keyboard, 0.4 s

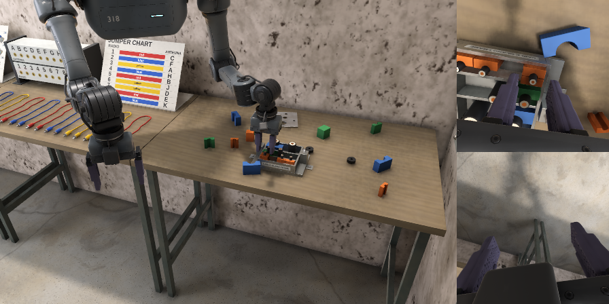R -282 563 747, 0 100 0, -98 0 -19, 94. L 109 702 1096, 0 100 0, -93 0 37, 37. Base. Camera 775, -1 55 84, 100 3 0

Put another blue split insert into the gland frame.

L> r6 x5
